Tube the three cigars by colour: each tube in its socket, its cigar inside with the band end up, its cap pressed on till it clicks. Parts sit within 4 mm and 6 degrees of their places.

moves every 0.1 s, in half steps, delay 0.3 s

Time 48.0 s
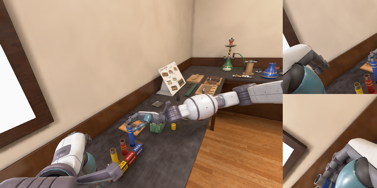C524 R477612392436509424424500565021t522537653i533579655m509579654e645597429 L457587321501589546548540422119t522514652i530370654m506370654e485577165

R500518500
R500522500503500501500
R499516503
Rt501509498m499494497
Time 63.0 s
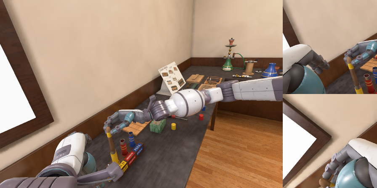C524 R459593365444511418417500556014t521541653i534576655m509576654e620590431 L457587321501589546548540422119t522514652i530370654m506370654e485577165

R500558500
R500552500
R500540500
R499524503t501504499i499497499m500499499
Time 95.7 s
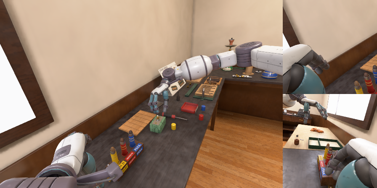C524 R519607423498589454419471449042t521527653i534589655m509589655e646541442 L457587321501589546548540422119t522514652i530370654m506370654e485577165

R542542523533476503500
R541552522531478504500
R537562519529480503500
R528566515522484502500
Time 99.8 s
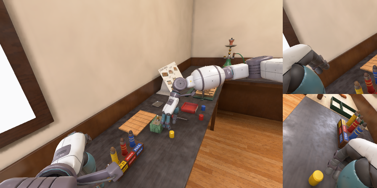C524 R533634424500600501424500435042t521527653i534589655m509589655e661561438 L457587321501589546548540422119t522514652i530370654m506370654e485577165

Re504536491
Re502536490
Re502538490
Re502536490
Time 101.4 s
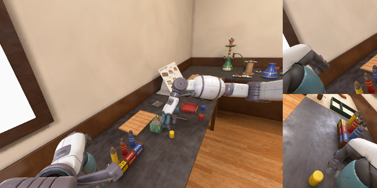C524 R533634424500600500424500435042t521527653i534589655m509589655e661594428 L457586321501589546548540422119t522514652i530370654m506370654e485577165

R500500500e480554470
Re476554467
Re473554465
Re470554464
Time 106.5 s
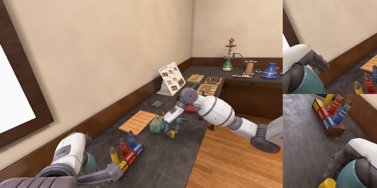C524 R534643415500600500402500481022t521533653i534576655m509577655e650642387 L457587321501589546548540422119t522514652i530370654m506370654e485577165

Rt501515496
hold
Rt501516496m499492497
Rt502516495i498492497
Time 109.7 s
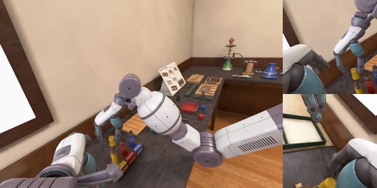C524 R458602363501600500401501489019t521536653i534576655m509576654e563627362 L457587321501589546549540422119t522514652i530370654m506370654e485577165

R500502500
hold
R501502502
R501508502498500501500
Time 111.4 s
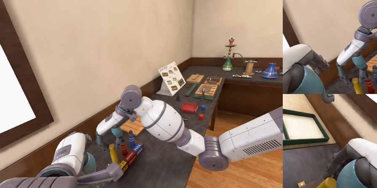C524 R457613362499600499401499490019t521536653i534576655m509576654e569632361 L457587321501589546548540422119t522514652i530370654m506370654e485577165

R499536503t505538485e517510502
R499532503e515510503
Re506504503
R502504499
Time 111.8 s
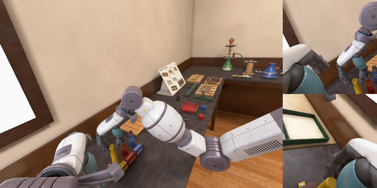C524 R457614362498600500401498490018t521537652i534575654m509575653e570633361 L458586321501589546548540422119t522514652i530370654m506370654e485577165

R499488498
R499476498
R500468500e482486496
R500474500
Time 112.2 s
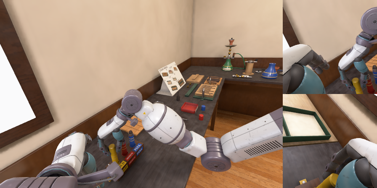C524 R457618363498600499401498490018t521537653i535575654m509574653e571634362 L457587321501589546548540422119t522514652i530370654m506370654e485577165

R500484500
R500492500
hold
hold
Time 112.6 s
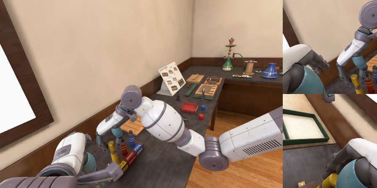C524 R457613362498600499401498489018t521537653i535575654m509574653e569632361 L457586321501589546548540422119t522514652i530370654m506370654e485577165

R500492500t505536486i496482494m499484493
R500484500t504532488i496484494m499486494
R500476500t503529490i497485495m499487495
R500474500t503526491i497486495m500488495e486490494
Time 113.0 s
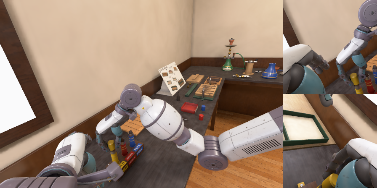C524 R457612362499600499401499490018t521537653i535575654m509575653e568632361 L457587321501589546548540422119t522514652i530370654m506370654e485577165

R500476500t502525492i498487496m500489496e485492492
R499482498t502524493
R500490500t502523493i498488496m499489496
Rt502522493
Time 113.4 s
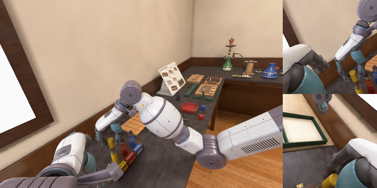C524 R457607362498600499401498490018t522537653i534575655m508575654e566630361 L457587321501589546548540422119t522514652i530370654m506370654e485577165

Rm500489495
Rt502521494
R500502500
R500508500
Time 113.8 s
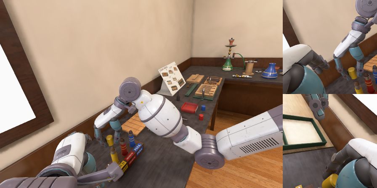C524 R457604362498600499401498490018t521537653i534575655m508576655e564629361 L457587321501589546548540422119t522514652i530370654m506370654e485577165

R501518502501500502500
R503526501e522516504
R503532501504500503500t502521494i497490497m499490496e526518507
R500538500e527518504
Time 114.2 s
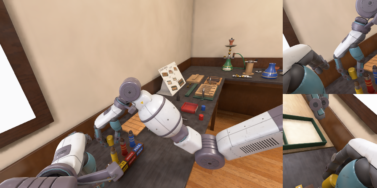C524 R457605362499600499401499490019t521536653i534575654m509575654e564629361 L457587321501589546548540422119t522514652i530370654m506370654e485577165

R500542500e526518502
R500534500e522514502
R500528500e518512500
R500516500e511508499
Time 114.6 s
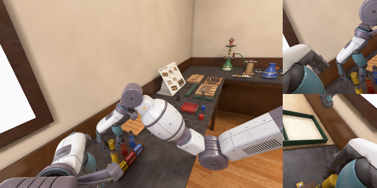C524 R457612363497600501401497489019t522536653i534575655m509575654e569632362 L457587321501589546548540422119t522514652i530370654m506370654e485577165

R500506500e504504500
Re503502501
hold
Rt502526492i498487496m500488495
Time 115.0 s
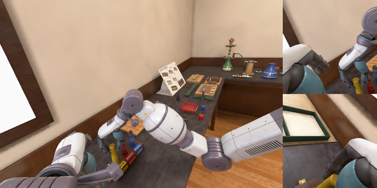C524 R457617363497600501401497489019t522536653i533575655m509575654e572634362 L457587321501589546548540422119t522514652i530370654m506370654e485577165

R500508500t504538484i497481492m499482491
R500514500t504541483i497479492m499481491
R500522500t504542482i497477491m498480490
R500528500
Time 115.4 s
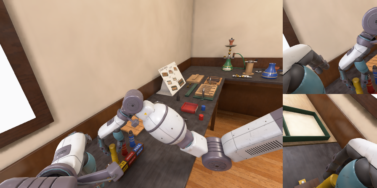C524 R457617363497600501401497489019t522536653i533575655m509575654e572634362 L457587321501589546548540422119t522514652i530370654m506370654e485577165

R500528500
R501528502t507537484i494477490
R501526502499500498500
R498518501i494479491m501483492
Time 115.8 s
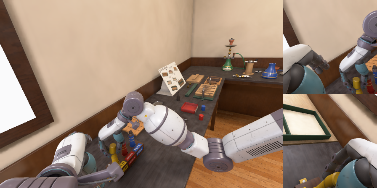C524 R457620362496600501401497489012t519541652i536575655m507572653e574636362 L457587321501589546548540422119t522514652i530370654m506370654e485577165

R498500501
R500486500
R499474498
R501470497
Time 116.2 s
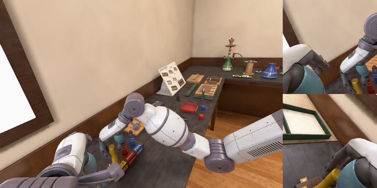C524 R457621363496600501401496490012t518541652i537575655m507571652e575636361 L457587321501589546548540422119t522514652i530370654m506370654e485577165

R501480497
hold
hold
hold
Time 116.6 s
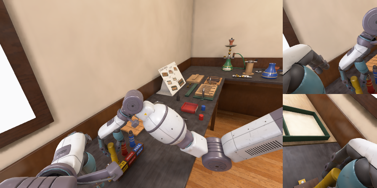C524 R457618363497600501401497490012t520541652i537576655m509571653e572635362 L457587321501589546548540422119t522514652i530370654m506370654e485577165

R502504499
R502510499
R500516500
R500520500
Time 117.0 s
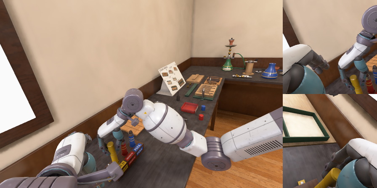C524 R457616363497600502401497489012t520541652i537576655m509571653e572634362 L457587321501589546548540422119t522514652i530370654m506370654e485577165

R500518500
R502516499t504528489i495483494m499487494
R501510497t501510497i498494498m500495498
Rt500499500i500501500m500501500
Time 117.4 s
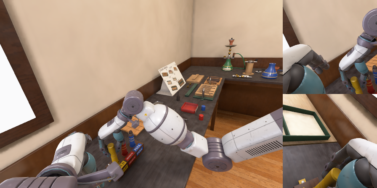C524 R457619363496600502401497489012t520541652i537576655m509571653e573635362 L457587321501589546548540422119t522514652i530370654m506370654e485577165

hold
Ri500501500m500501500
Rt501500500i500501500m500501500
Rt500498500i500503500m500503500
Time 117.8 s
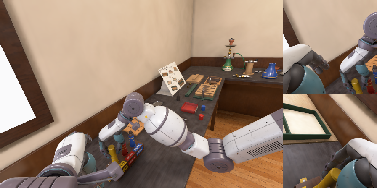C524 R457621363497600501401497489014t520540652i537577655m509571653e574636361 L457587321501589546548540422119t522514652i530370654m506370654e485577165

Rt501494500i499507499m500510500
Rt501489500i497509499m500515500
Rt502490501i497508500m500514501
Rt501495501i498504500m500507501
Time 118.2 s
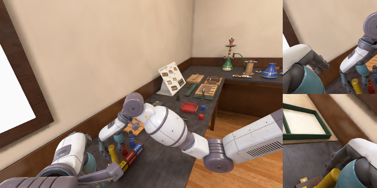C524 R457621363497600501401497489018t520538652i538579655m509574653e574636361 L457587321501589546548540422119t522514652i530370654m506370654e485577165

Ri499501500
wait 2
R500486500
R500472500
R500456500
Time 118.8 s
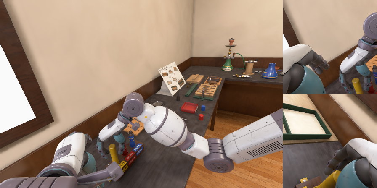C524 R457621362497600501401497489040t521528653i534588654m509589654e574636361 L457587321501589546548540422119t522514652i530370654m506370654e485577165

R500452500t500502500i500499500m500499500
R498454501500490500500t500505500i500495500m500496500e477474521
R500468500499480498500t500505500e486470543
R501478502501472497500t500505500i500495500m500496500e497466563
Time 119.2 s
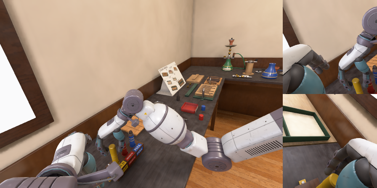C524 R457616362497600501401497490040t521528653i534588654m509589654e572634362 L457587321501589546548540422119t522514652i530370654m506370654e485577165

R502486504501466497500t500504500i500495500m500496500e500462570
R502488504498464496500t500504500i500495500m500496500e501458567
R501488502498464496500t500504500i500495500m500496500e502456564
R500488500498468496500t500504500i500495500m500496500e502458560
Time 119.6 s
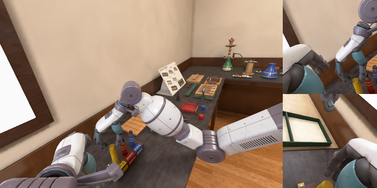C524 R457608362498600501403498477031t521533653i534583654m509585654e569628370 L457587321501589546548540422119t522514652i530370654m506370654e485577165

R501494502497474499500t500504500i500495500m500496500e504464552
R501498502497486499500t500504500i500495500m500496500
Rt500504500i499495500m500496500
Rt500504500i499495500m500496500
